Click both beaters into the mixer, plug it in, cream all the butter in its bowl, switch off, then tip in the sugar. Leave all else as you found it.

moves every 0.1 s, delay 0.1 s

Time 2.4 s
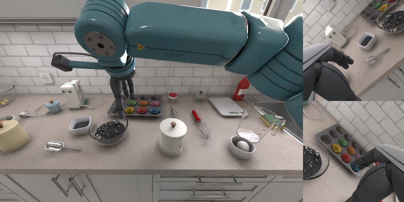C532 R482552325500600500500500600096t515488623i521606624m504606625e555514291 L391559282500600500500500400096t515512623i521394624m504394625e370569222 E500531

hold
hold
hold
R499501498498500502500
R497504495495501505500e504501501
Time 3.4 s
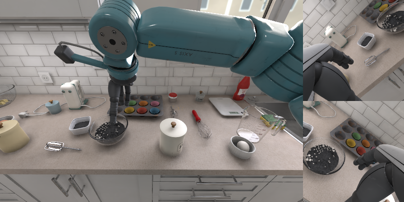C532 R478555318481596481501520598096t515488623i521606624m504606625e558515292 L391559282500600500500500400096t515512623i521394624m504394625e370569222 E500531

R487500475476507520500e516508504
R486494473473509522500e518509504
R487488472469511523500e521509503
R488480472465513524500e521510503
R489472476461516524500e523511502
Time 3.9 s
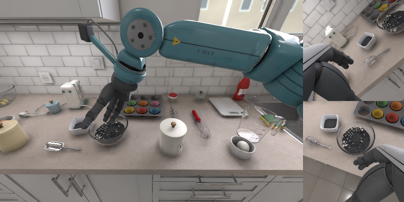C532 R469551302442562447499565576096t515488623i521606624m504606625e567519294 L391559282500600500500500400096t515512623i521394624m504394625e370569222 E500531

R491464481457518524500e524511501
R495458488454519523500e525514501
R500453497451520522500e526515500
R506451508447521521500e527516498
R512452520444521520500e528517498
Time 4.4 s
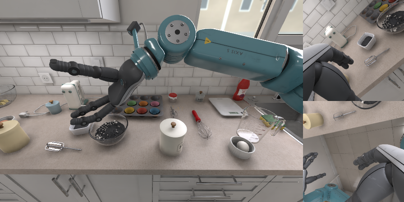C532 R465527296412484455478597507096t515488623i521606624m504606625e579525295 L391559282500600500500500400096t515512623i521394624m504394625e370570222 E500531

R519455532441521519500e528518496
R527460542438521518500e529519494
R536469550434520518500e529518492
R546479557430518519500
R555492560427516521500
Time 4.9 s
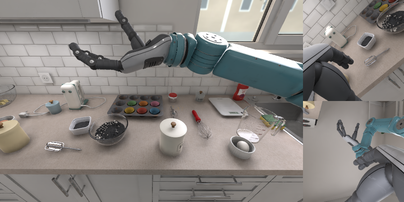C532 R480505320423448538438542433096t515488623i521606624m504606625e595534292 L391559282500600500500500400096t515512623i521394624m504394625e370569222 E500531

R561505556426514523500
R563519549426512524500
R562530539428510525500
R559538527431509525500
R554542516435509525500
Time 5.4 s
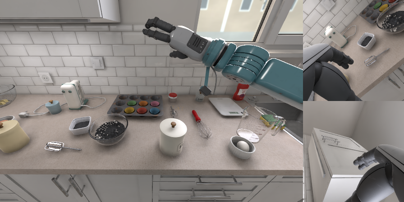C532 R513515348448517584433431473096t515488623i521606624m504606625e612545283 L391559282500600500500500400096t515512623i521394624m504394625e370569222 E500531

R547544505439509524500
R541544496443509523500e520512476
R536541489448509521500e518509476
R532537483452509519500e517508476
R527533479456509517500e515506477
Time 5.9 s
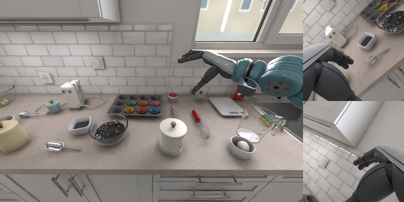C532 R536540346440567544469430565096t515488623i521606624m504606625e624552269 L391559282500600500500500400096t515512623i521394624m504394625e370569222 E500531

R523529478460509515500e512503479
R519523478465508512500e510500481
R516519478471507510500e508500483
R512516481476506508500e506500487
R509512484481505506500e505500489
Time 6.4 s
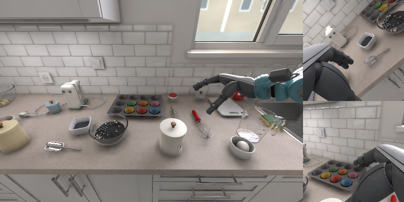C532 R546553333427567508494481598096t515488623i521606624m504606625e631554258 L391559282500600500500500400096t515512623i521394624m504394625e370569222 E500531

R506508488486504504500
R504504492491503502500
R502502497
R501501500499500500500
hold
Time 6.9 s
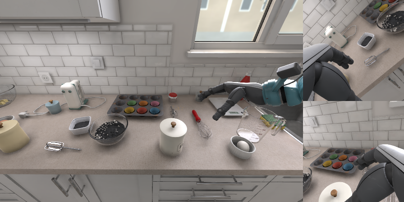C532 R549556328423564500500500600096t515488623i521606624m504606625e633553254 L391559282500600500500500400096t515512623i521394624m504394625e370569222 E500531

R500500500
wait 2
L501500502
L502501504
L503502506500501499500e500502504
L503502509e500502507
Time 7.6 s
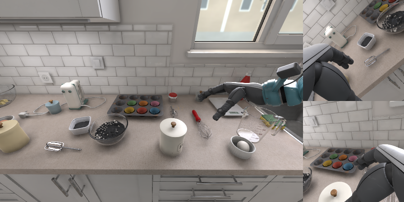C532 R549556328423564500500500600096t515488623i521606624m504606625e633553254 L391559282500600500500500400096t515512623i521394624m504394625e369569222 E500531

L504502512501501499500e500501508
L505503514501501499500e500500508
L507504516500502498500e500499509
L508504518500502498500e500499510
L508505520e500499511
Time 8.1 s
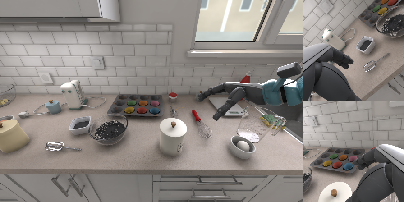C532 R549556328423564500500500600096t515488623i521606624m504606625e633553254 L394560289502600500497500400096t515512623i521394624m504394625e369569226 E500531

L509506521501501499500e500499511
L510506522501502499500e500498512
L510507523501502499500e501497513
L510508524e501496513
L511509524501501500500e501496513
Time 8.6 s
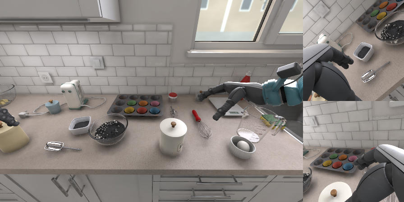C532 R549556328423564500500500600096t515488623i521606624m504606625e633553254 L399564300504600500494501400096t515512623i521394624m504394625e369567232 E500531

L511510524500502500500e501495513
L510511524500501501500e501494513
L509512523501501502500e501495511
L508513522501500502500
L506514521500500502500e501493510
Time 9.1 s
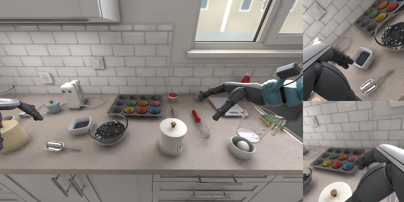C532 R549556328423564500500500600096t515488623i521606624m504606625e633553254 L404569313503600500493501400096t515512623i521394624m504394625e370564239 E500531

R500500500 L505515520500500503500e500493508
L503515519501500504500e500492506
L501516517501499504500e500491505
L498517515500499504500e499491503
L497517513500499504500e499491502
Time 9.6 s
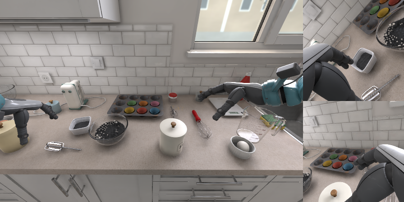C532 R549556328423564500500500600096t515488623i521606624m504606625e633553254 L406577324496600501493501400096t515512623i521394624m504394625e370560244 E500531

L495516512501498504500e499491501
L493516510501498504500e499492500
L492517508500499504500e499493499
L492516507500499503500e500494500
L491515506500499503500e500495500
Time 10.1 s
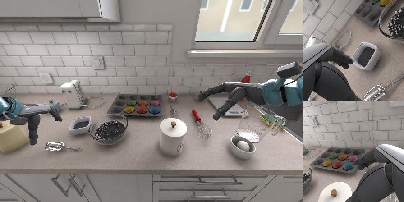C532 R549556328423564500500500600096t515488623i521606624m504606625e633553254 L402586330489599501496500400096t515512623i521394624m504394625e370555244 E500531

L491514505500499504500e499495499
L491512504500499504500e499495499
L491511503500499503500e499496498
L492510502500499502500e499496498
L493509501500499502500e499497498
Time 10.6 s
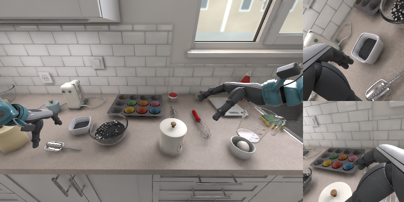C532 R549556328423564500500500600096t515488623i521606624m504606625e633553254 L397593332483599500498500400096t515512623i521394624m504394625e369553244 E500531

L494507501e499498498
L495505501500499501500
L496503500
L498502500
hold
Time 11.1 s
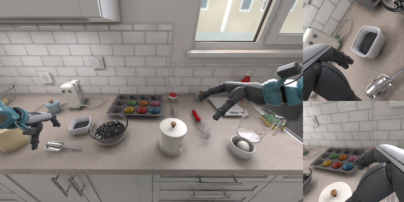C532 R549556328423564500500500600096t515488623i521606624m504606625e633553254 L394596333481598500499500400096t515512623i521394624m504394625e369552244 E500531

hold
hold
Lt500495501i500505501m500506500
Lt500489501i500511501m500511500
Lt500489501i500512501m500512500
Lt500487500i500512500m500512500
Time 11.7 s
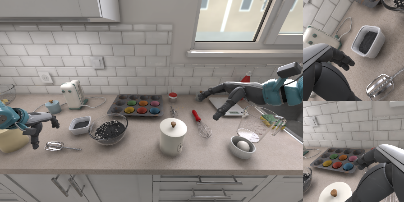C532 R549556328423564500500500600096t515488623i521606624m504606625e633553254 L394597333481598500499500400088t515505624i521403626m504401625e369552244 E500531

Lt500494500i500503500m500502500
Lt500488501i500507501m500504500
Lt500497500i500501500
Lt500497500i500503500m500505500
Li500501499m500505500
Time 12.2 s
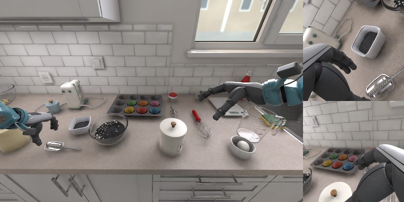C532 R549556328423564500500500600096t515488623i521606624m504606625e633553254 L394597333481598500499500400066t515492625i521412626m504410625e369552244 E500531

Li500499500m500501500
Lt501483499i500510500m500506500
Lt499500500i500502500m500501500
Lt500491499i500507499m500505499
Lt499508500i500497500m500499500
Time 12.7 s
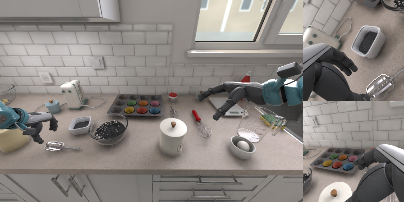C532 R549556328423564500500500600096t515488623i521606624m504606625e633553254 L394597333481598500499500400054t515485625i521417626m504415625e369552244 E500531

Li500497500
hold
hold
L500513500
L500525500
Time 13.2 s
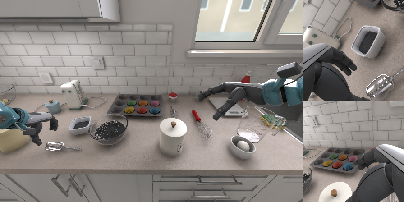C532 R549556328423564500500500600096t515488623i521606624m504606625e633553254 L394597333481598500499500400062t515491625i521415625m504415625e369552244 E500531

L501530499
L501528500
L501524500
L500519501
L499512504500504499500
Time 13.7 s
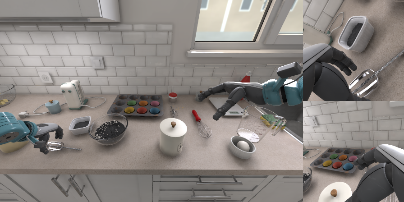C532 R549556328423564500500500600096t515488623i521606624m504606625e633553254 L394611333481598500499500400062t515491624i521415625m504415625e369555244 E500531

L500506508500509497500
L500503510500511496500
L499503510500510496500t500498500i500502500m500502500
L499503506500506497500t501494500i500503500
L500504502t500498500i500502500
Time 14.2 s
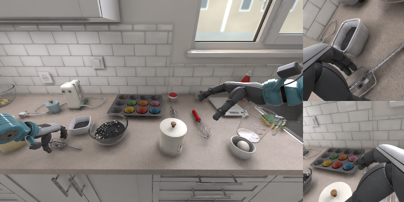C532 R549556328423564500500500600096t515488623i521606624m504606625e633553254 L394614337486599502484500401061t515491625i521415625m504415625e370556245 E500531

L500504500t500495500i500504500m500502500
L500503500t501484498i500511499m500507499
Lt500497500i500502500m500502500
Lt500504500i500498500
L500500500
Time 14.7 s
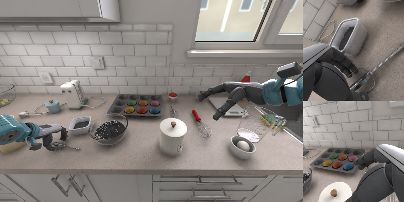C532 R549556328423564500500500600096t515488623i521606624m504606625e633553254 L394616337487599502484500401044t515480624i521423625m504420625e370556246 E500531

hold
Lt500497500i500503500m500503500
Lt500495500i500505500m500505500
Lt500495500i500505500m500505500
Lt500496500i500505500m500505500
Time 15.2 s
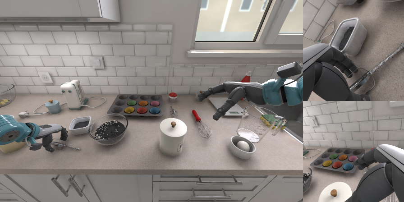C532 R549556328423564500500500600096t515488623i521606624m504606625e633553254 L394616337487599502484500401047t515484624i521422625m504422625e370556246 E500531

Lt500496500i500505500m500505500
Lt500496500i500505500m500505500
Lt500496500i500505500m500505500
Lt500496500i500505500m500505500
Lt500496500i500505500m500505500
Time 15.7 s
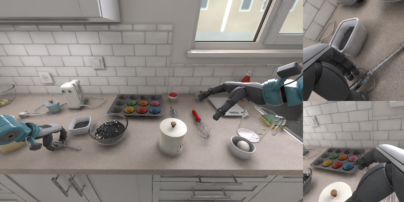C532 R549556328423564500500500600096t515488623i521606624m504606625e633553254 L394616337487599502484500401034t515479624i521429625m504430625e370556246 E500531

Lt500496500i500505500m500505500
Lt500495500i500505500m500505500
Lt500495500i500505500m500505500
Lt500495500i500505500m500505500
Lt500495500i500505500m500505500
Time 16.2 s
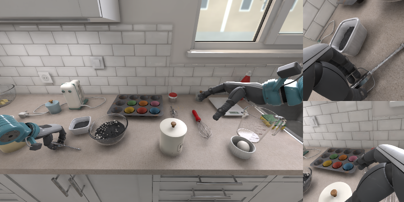C532 R549556328423564500500500600096t515488623i521606624m504606625e633553254 L394616337487599502484500401020t515472625i521437625m504437625e370556246 E500531

Lt500495500i500505500m500505500
Lt500495500i500506500m500505500
Lt499500500i500501500m500505500
Lm500505500
Lt500500499m500505500
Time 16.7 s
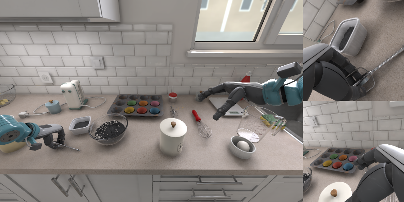C532 R549556328423564500500500600096t515488623i521606624m504606625e633553254 L394616337487599502484500401012t515470625i521441626m504445626e370556246 E500531

Lt501493498i500505498m500501499
Lt501487497i500509497m500501498
Lt502483495i499512496m500502497
Lt501485496m500504498
hold
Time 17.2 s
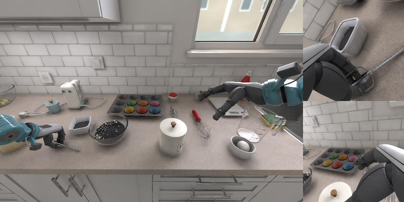C532 R549556328423564500500500600096t515488623i521606624m504606625e633553254 L394616337487599502484500401006t515466624i521444625m504446625e370556246 E500531

hold
L500491500m500504498
L500481500
L500474500
L501470500
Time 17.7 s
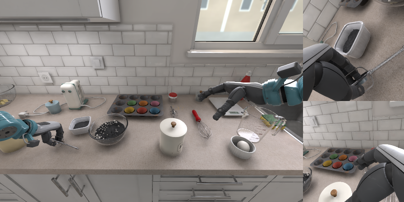C532 R549556328423564500500500600096t515488623i521606624m504606625e633553254 L394611337487599502484500401006t514465624i521444625m504446625e370555245 E500531

L506465498
L512464496498498499500
L519471495493489495500e503493512
L524479494489480490500
L529484492487476488500
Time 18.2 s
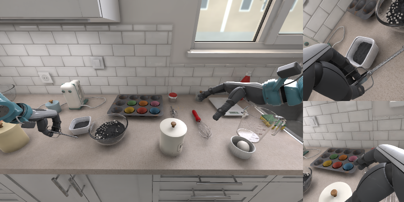C532 R549556328423564500500500600096t515488623i521606624m504606625e633553254 L400594335492600495494495400006t514465624i521444625m504446625e370552247 E500531

L534486490486475488500
L536486489486475488500
L536487489486476488500
L536487489486476487500
L536487489486475487500
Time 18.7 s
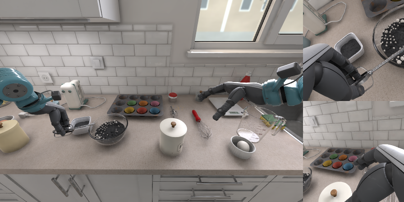C532 R549556328423564500500500600096t515488623i521606624m504606625e633553254 L420587329522594473534467412006t514465624i521444625m504446625e376551260 E500531

L536487488486475488500
L536487487487475488500e510494515
L535487487487475488500
L535487487486476488500
L536488487486476487500
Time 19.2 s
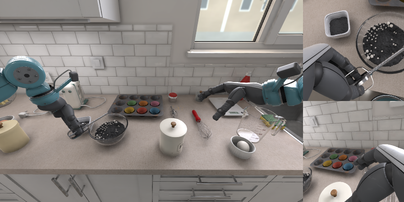C532 R549556328423564500500500600096t515488623i521606624m504606625e633553254 L440579322555578470557439445006t514465624i521444625m504446625e381549270 E500531

L537488486486475487500
L536488485486475487500
L536488486486475487500
L537488486486475488500
L535488486487477489500t503487496m500505497
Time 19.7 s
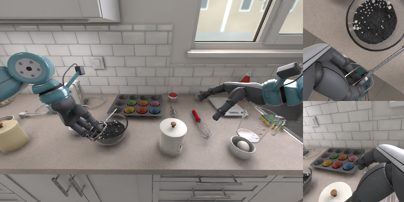C532 R549556328423564500500500600096t515488623i521606624m504606625e633553254 L461572315582555485554417490006t514465624i521443625m504446625e385549274 E500531

L522492491492486493500
L507498497497495497500
L500500500
hold
hold
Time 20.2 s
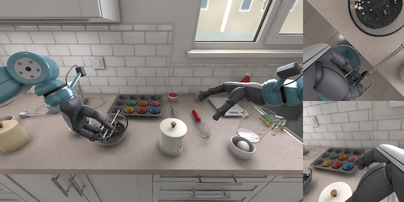C532 R549556328423564500500500600096t515488623i521606624m504606625e633553254 L469569312588547494547412507005t515465623i521444625m503447624e386550276 E500531

B501504500
B503510500
B506518500
B509525500
B511532500
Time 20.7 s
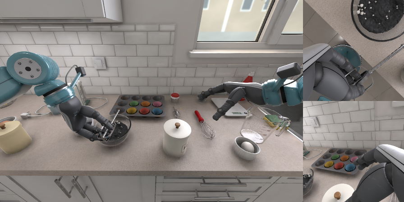C532 R549556328423564500500500600096t515488623i521606624m504606625e634553253 L469569312588547494547412507005t515465623i521444625m503447624e387550275 E500531

B512538500
B514544500
B516549500
B518553500
Lt501488497 B519557500
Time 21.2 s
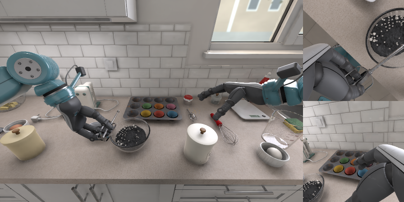C532 R549556328423564500500500600096t515488623i521606624m504606625e636553253 L469569312588547494547412507005t515465623i521444625m503447624e389550275 E500531

B520560499
B520563499
B521565500
B521565500
B521565500
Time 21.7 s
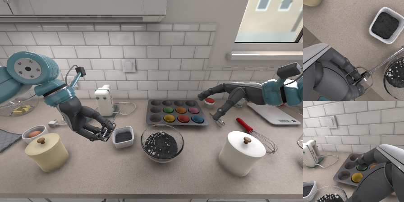C532 R549556328423564500500500600096t515488623i521606624m504606625e637553253 L469569312588547494547412507005t514466624i521444625m503447624e390550274 E500531

B521564500
B521563500
B520561500
B519557500
B517553500
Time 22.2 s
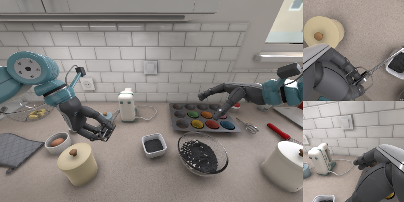C532 R549556328423564500500500600096t515488623i521606624m504606625e636553252 L469569312588547494547412507005t514466624i521444625m503447624e390550274 E500531

B516548500
B514543500
B512538500
B510532500
B508524500
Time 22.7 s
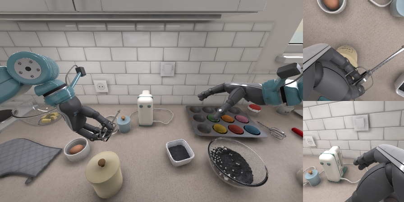C532 R549556328423564500500500600096t515488623i521606624m504606625e635553253 L469569312588547494547412507005t514466624i521444625m503447624e388550275 E500531

B506517500
B504510500
B501504500
hold
hold
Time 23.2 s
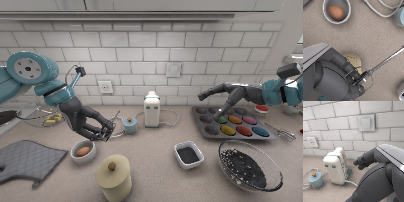C532 R549556328423564500500500600096t515488623i521606624m504606625e633553254 L469569312588547494547412507005t514466624i521444625m503447624e386550275 E500531

L500500500
hold
hold
hold
R490511518500500502500t500501500 L519509503501498500500
